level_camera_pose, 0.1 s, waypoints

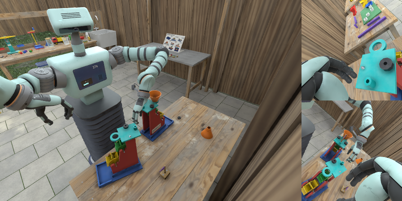R -305 306 332, -8 100 4, 75 3 66, 34, tips 13 16 104, 20 63 105, 6 62 105. L -78 514 548, -1 100 -2, 33 2 94, 45, tips 13 -11 105, 20 -68 106, 6 -68 105. Base. Camera 867, -2 59 81, 100 3 0
R424577333492600504575503566034t500500500i500500500m500500500 L480628387499600498533502594045t500500500i500500500m500500500 B500500500

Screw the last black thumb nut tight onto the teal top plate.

R424577333491600505575503566034i501500500 L494632392499600498518502598045 B501501500
